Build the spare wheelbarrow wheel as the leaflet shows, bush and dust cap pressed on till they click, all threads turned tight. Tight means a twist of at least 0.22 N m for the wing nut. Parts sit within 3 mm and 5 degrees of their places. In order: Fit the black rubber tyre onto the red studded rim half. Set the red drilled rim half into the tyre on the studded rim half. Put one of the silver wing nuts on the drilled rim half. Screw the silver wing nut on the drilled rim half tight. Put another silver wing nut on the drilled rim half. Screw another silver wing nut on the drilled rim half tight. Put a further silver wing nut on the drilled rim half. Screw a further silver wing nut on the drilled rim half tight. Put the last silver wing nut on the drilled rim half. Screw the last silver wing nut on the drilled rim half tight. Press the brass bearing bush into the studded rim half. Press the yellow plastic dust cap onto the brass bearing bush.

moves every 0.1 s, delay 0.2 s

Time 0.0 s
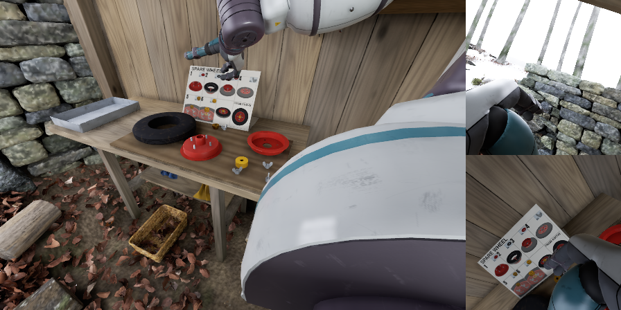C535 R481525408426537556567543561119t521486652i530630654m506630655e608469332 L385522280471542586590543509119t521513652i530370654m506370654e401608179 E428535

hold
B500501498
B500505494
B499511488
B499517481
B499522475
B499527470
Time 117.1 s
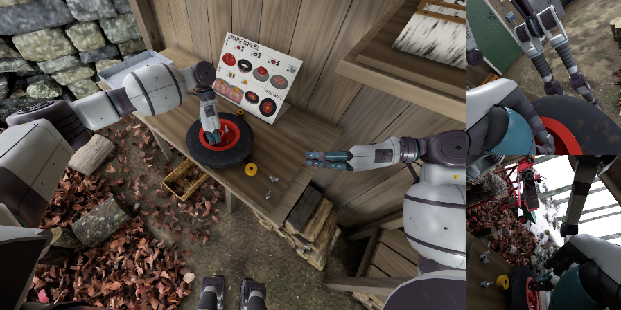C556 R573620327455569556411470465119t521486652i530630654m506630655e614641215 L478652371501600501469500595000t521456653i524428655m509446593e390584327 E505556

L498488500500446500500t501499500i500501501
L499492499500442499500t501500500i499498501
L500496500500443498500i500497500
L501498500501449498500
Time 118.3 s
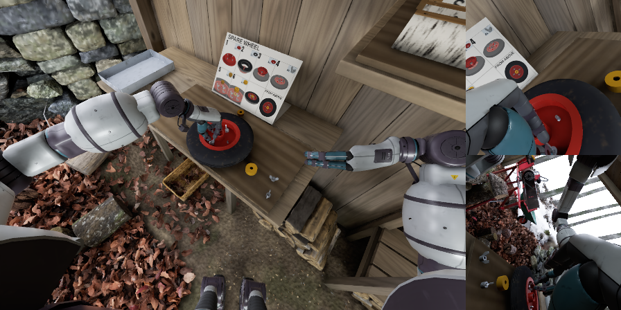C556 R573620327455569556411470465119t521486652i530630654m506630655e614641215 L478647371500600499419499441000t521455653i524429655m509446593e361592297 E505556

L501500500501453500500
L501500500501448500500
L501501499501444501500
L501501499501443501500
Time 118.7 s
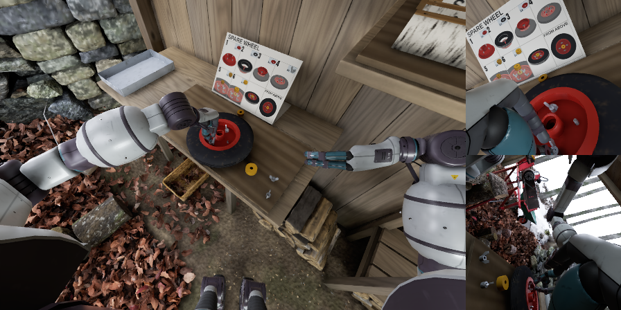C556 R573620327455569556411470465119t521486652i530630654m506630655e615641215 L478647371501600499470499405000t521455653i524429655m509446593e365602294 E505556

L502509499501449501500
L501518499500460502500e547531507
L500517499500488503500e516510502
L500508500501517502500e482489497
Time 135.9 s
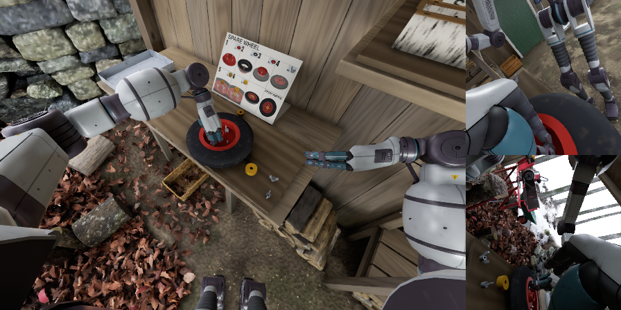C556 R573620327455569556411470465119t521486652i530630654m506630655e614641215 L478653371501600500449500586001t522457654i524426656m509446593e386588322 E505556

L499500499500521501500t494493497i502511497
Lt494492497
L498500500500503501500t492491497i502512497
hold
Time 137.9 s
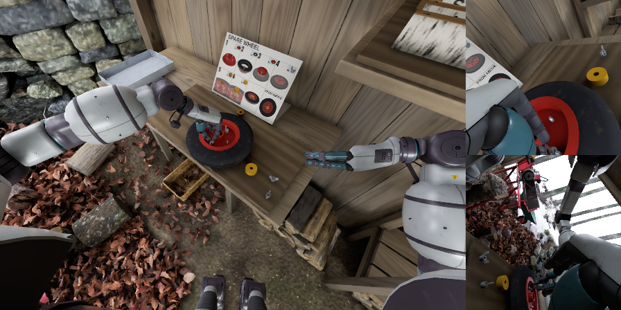C556 R573620327455569556411470465119t521486652i530630654m506630655e614641215 L478647371499600499410499456000t521455653i524429655m509446593e360588299 E505556

L502498500501460499500
L502499499501456499500
L501500499501453500500
L501500499502449500500
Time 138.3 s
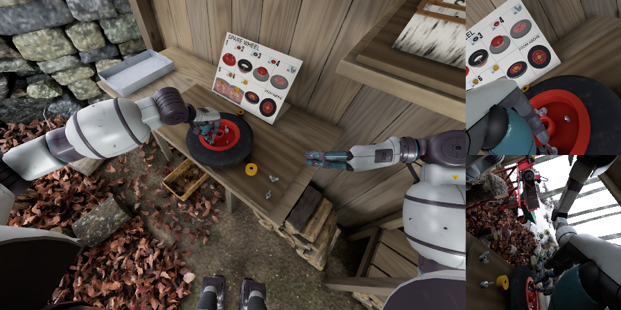C556 R573620327455569556411470465119t521486652i530630654m506630655e614641215 L478647371500600499442499419000t521455653i524429655m509446593e361593296 E505556

L501500500501445500500e544540511
L501500500501443500500
L501499500501447501500
L501501499501462502500e544525513
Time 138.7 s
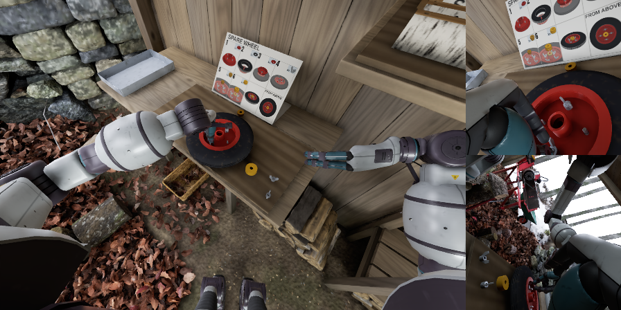C556 R573620327455569556411470465119t521486652i530630654m506630655e615641215 L478647371501600499512499401000t521455653i524429655m509446593e373608297 E505556

L501502499500478502500
L500502500500487501500
L500503499500489501500e509497510
L503502500500489501500e500477523
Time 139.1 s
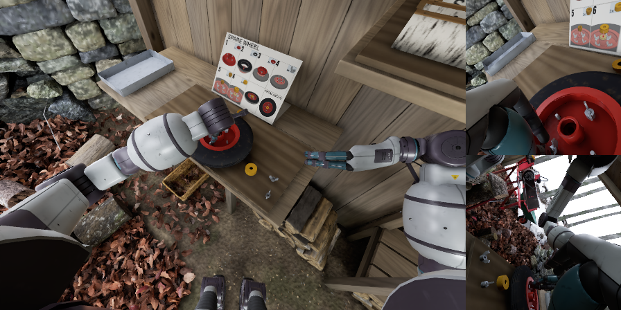C556 R573620327455569556411470465119t521486652i530630654m506630655e614641215 L478648370501600500558499418000t521455653i524429655m509446593e391619301 E505556

L501503501500490501500e491459533
L499508501500493500500e491468523
L498514500499499500500e493487507
L500510500499511500500e488493498
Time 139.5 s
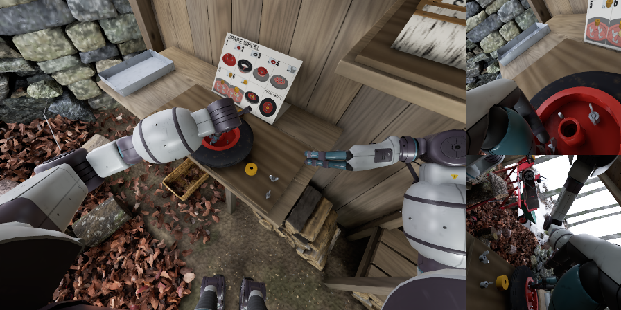C556 R573620328455569556411470465119t521486652i530630654m506630655e614641215 L478649371500600501567501426000t521455653i524429655m509446593e390611309 E505556

L501503501500523500500e477486495
L501501500500535499500
L501500500500541499500i500502500
L501500500500538499500i500504500
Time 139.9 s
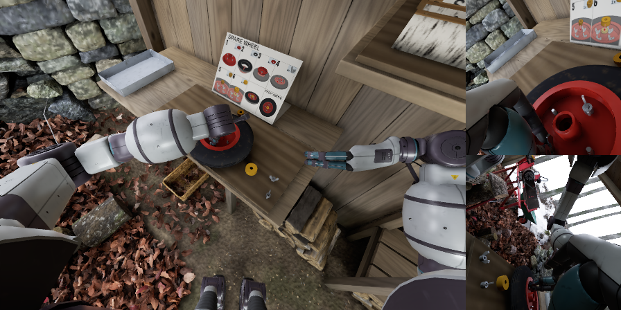C556 R573620327455569556411470465119t521486652i530630654m506630655e614641215 L478653371499600500544500410000t522455653i524426655m509446593e381603309 E505556

L501500500500531499500
L502500500500518499500t496498499i501508498
hold
Lt492497499i502510497
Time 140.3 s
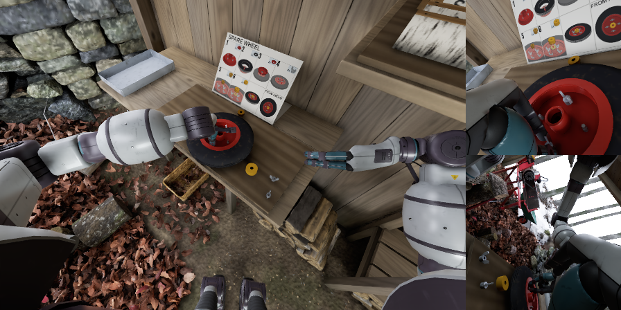C556 R573620327455569556411470465119t521486652i530630654m506630655e615641215 L478653371499600500504500400003t527457654i523423657m509446593e371596306 E505556

L504500500500501499500t491496499i502511497
L504500500500502499500t489495499i502511497
L503500500500506499500t489495498i502512496
L502500501500511499500t488494498i502513496
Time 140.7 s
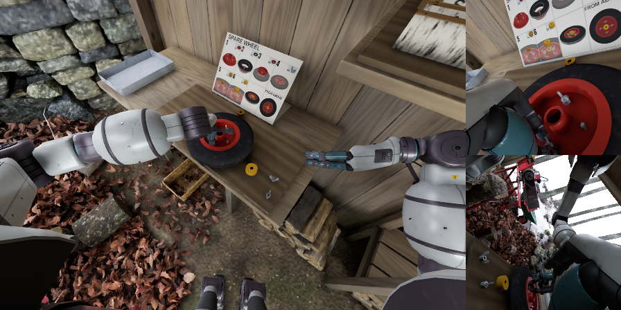C556 R573620327455569556411470465119t521486652i530630654m506630655e615641215 L478653371499600500502500400003t526458654i523424656m509446593e369595304 E505556

L502500501500514499500i502514496
L502500501500514499500t487493497i502514496
L502500500500509499500t486492497i502515496
L502500500t485491496
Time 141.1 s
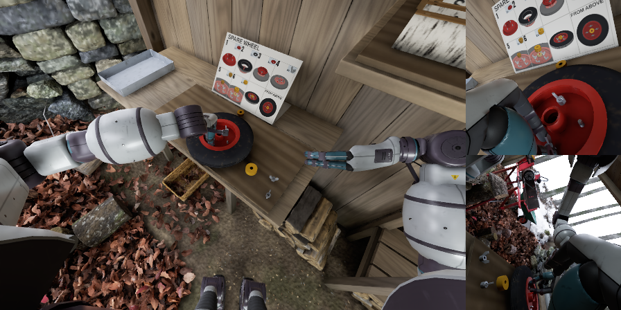C556 R573620327455569556411470465119t521486652i530630654m506630655e615641215 L477653371500600500486500401003t526458654i523425656m509446593e366592303 E505556

Lt484491496i503517495
L502500500500502500500t483490495
Lt482490495i503518494
Lt481489495
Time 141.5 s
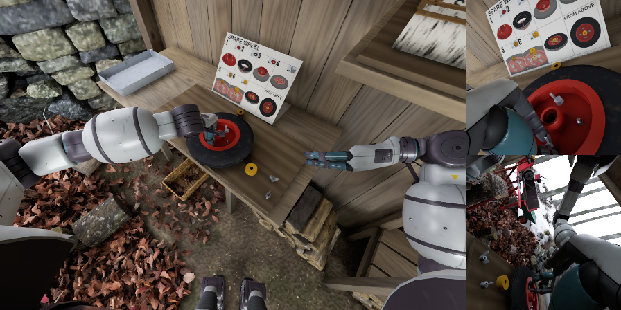C556 R573620327455569556411470465119t521486652i530630654m506630655e614641215 L477653371500600500484500401003t526458654i523425656m509446593e365592302 E505556

L502500500500499499500t480490495i503517493
L502500499500485499500t480492495i503515494
L503500499500470499500t479492494i503514493
L502499499500462500500
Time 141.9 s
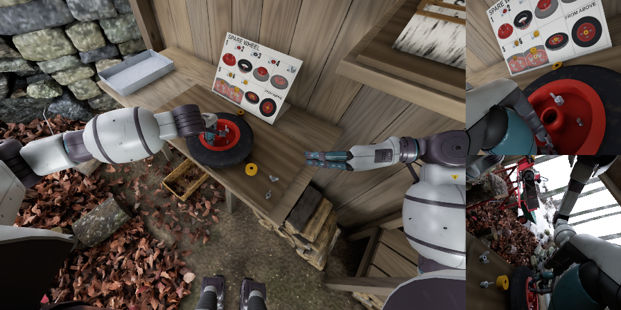C556 R573620327455569556411470465119t521486652i530630654m506630655e615641215 L477653371500600500488500401003t525458654i524425655m509446593e365592303 E505556

L501495499500462500500t485494495e536524515
L500489499500470501500t496497499i501506498e529514515
L500483499501479501500t508494500i501505499m500500498
L499479498500488501500t514487497i501509497m500501496
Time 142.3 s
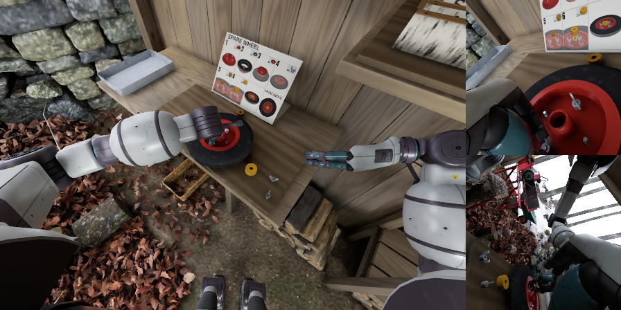C557 R573620327455569556411470465119t521486652i530630654m506630655e614641215 L478652371501600500538499407000t511456651i524428653m509446593e377602306 E505556

L500481498500493501500t509488497i501508498
L506487497500499501500t502509502i499492503m500500502
L515495491500504501500m500499503
L526499483501509501500t501509503e511503506
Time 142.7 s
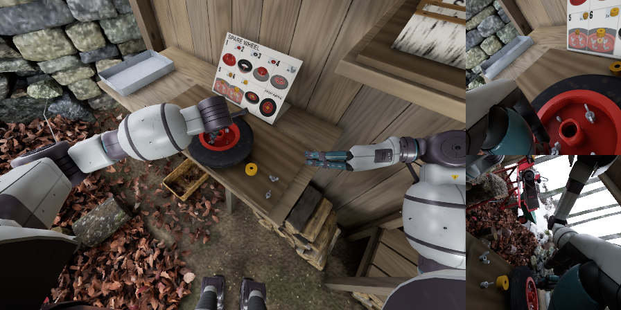C556 R573620327455569556411470465119t521486652i530630654m506630655e614641215 L478645371501600500552500414000t521449650i525433652m509447590e383604310 E505556

L537498475502513501500i499497501e515504508
L544498470502516500500e519505509
L547498469502517500500e522506510
L548498469502518500500e524506510
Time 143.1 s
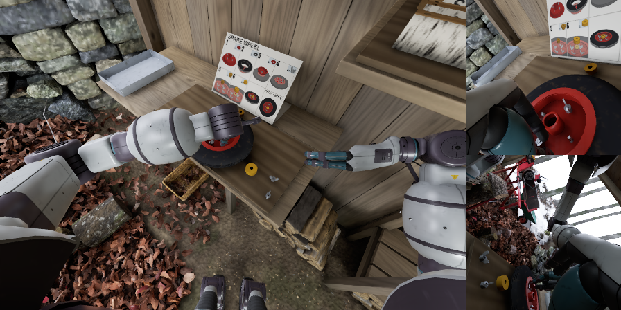C556 R573620327455569556411470465119t521486652i530630654m506630655e614641215 L490644363500600502539502408004t521459653i524425655m509446593e388605313 E505556

L548497469502518500500e526506511
L547498468501518500500e527506510
L547499468501518500500e529506510
L546499469501518500500e530505510
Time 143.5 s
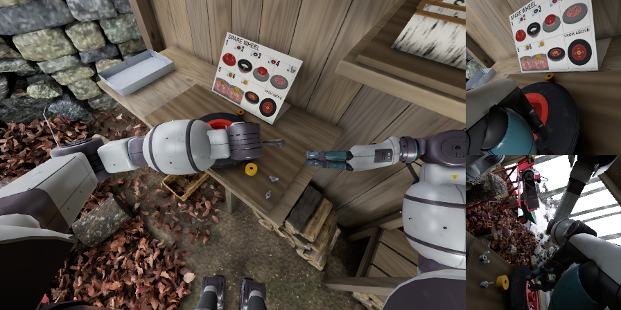C556 R573620327455570556411470465119t521486652i530630654m506630655e614641215 L512643348500600506511506401004t521460654i524424655m509446593e401608318 E505556

L545502471502517500500e530505509
L540508474502515500500e526507505
L533516479501512500500e520508501
L521524485500508500500e510509496
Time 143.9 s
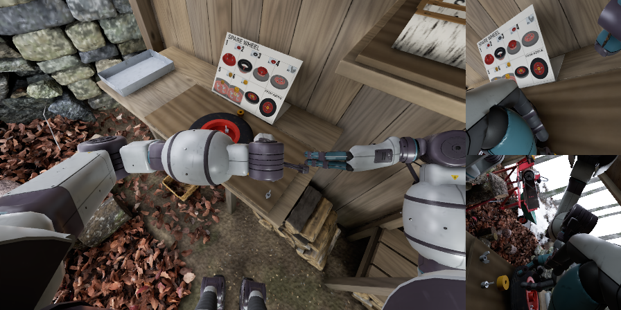C556 R573620327455569556411470465119t521486652i530630654m506630655e614641215 L529643337501600508489508401004t521460654i524424655m509446593e411610321 E505556

L512527492500505499500e502509493
L504523497e497507493
L500516499
L500507500
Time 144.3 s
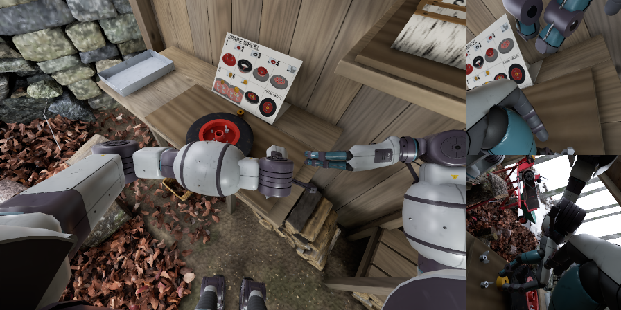C556 R573620327455569556411470465119t521486652i530630654m506630655e614641215 L537652331501600509478509403004t522460654i524424655m509446593e417613321 E505556

hold
L500500500
hold
L499501500
